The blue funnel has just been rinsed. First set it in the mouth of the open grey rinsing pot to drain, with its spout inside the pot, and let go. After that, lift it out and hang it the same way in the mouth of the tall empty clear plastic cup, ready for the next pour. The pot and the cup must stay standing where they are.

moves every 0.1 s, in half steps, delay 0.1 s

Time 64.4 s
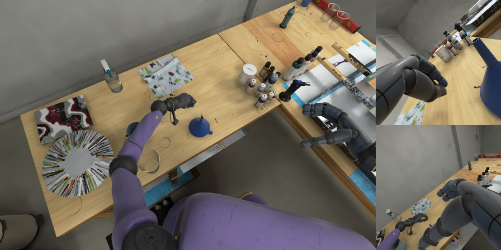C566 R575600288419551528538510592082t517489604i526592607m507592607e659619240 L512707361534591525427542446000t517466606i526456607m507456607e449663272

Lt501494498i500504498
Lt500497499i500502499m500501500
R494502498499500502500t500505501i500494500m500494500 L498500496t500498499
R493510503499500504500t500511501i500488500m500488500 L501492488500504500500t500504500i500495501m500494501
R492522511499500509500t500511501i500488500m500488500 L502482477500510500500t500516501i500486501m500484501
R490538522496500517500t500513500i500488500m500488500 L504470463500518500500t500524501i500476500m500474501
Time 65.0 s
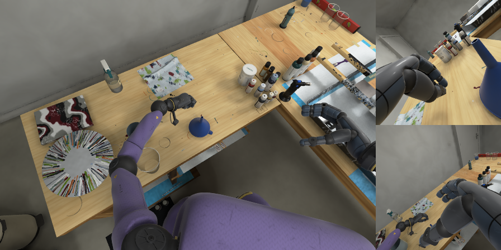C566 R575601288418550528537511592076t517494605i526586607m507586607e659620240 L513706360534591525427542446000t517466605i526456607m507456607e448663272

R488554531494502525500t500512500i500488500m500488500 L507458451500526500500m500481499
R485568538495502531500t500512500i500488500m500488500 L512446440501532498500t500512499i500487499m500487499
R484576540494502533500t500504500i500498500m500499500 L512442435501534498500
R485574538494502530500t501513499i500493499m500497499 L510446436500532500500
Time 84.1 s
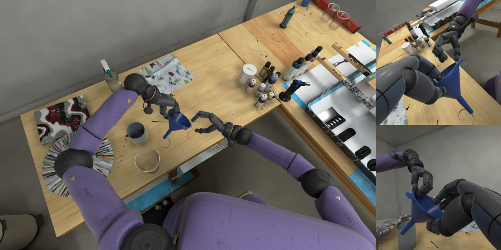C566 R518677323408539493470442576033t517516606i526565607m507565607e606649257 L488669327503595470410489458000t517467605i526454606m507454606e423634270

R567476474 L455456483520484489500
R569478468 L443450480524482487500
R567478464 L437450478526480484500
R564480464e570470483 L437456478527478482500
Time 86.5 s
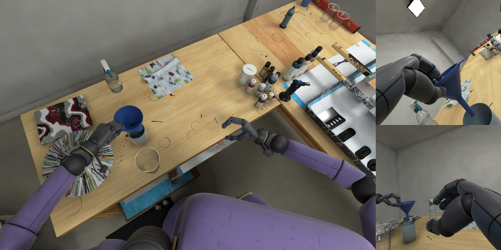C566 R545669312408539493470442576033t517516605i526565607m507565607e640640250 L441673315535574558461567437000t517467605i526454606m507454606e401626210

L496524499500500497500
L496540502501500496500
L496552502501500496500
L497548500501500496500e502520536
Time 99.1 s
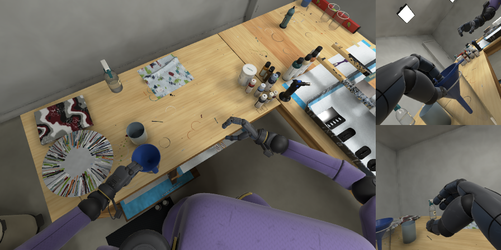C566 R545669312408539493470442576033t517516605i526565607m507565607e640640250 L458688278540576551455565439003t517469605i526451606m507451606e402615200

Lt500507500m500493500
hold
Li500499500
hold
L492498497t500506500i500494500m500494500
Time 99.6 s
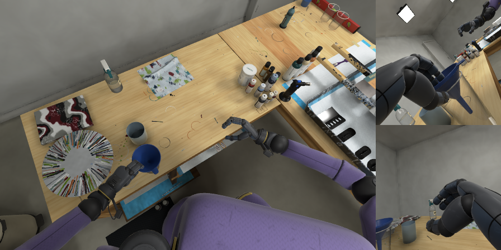C566 R545669312408539493470442576033t517516605i526565607m507565607e640640250 L458688278540576551455565439022t517478605i526441606m507441606e402616200

L492494494
L488486489
L483476483
L480466476t500501501
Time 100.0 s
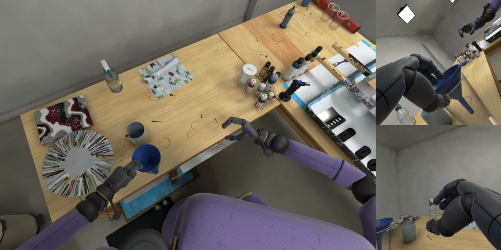C566 R545669312408539493470442576033t517516605i526565607m507565607e640640250 L457685277540576551455565439032t517484605i526436606m507436606e403614199

L476456471
L473446469
L473440469
L473442472t500509500i500491500m500491500
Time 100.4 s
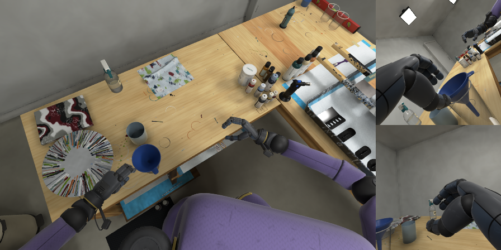C566 R545669312408539493470442576033t517516605i526565607m507565607e640640250 L452674271540576551455565439033t517484606i526435606m507435606e406602193

L475448473
L481460479
L486474485i500497500m500497500
L490486490
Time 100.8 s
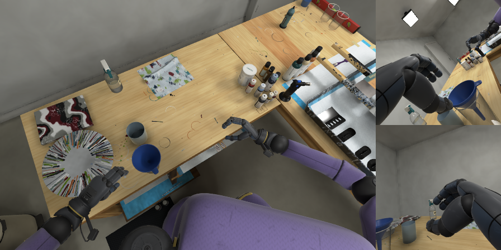C566 R545669312408539493470442576033t517516605i526565607m507565607e640640250 L448664266540576551455565439050t517493606i526427606m507427606e411589187

hold
hold
hold
hold
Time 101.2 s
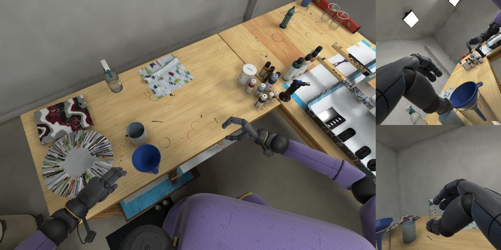C566 R545669312408539493470442576033t517516605i526565607m507565607e640640250 L448662265540576551455565439051t517493606i526426606m507426606e413587187

hold
hold
hold
hold
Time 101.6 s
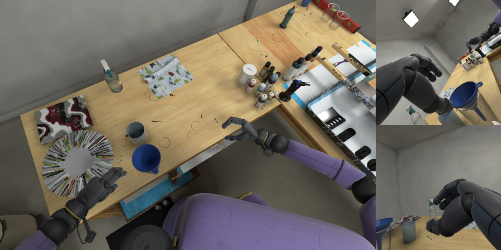C566 R545669312408539493470442576033t517516605i526565607m507565607e640640250 L448662265540576551455565439051t517493606i526426606m507426606e413587187

hold
hold
hold
hold
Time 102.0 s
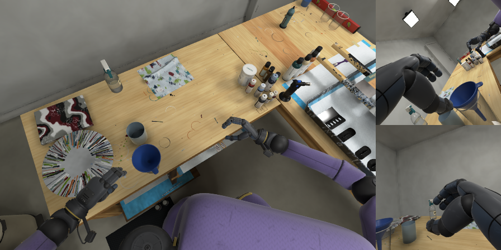C566 R545669312408539493470442576033t517516605i526565607m507565607e640640250 L448662265540576551455565439051t517493606i526426606m507426606e412587187

done
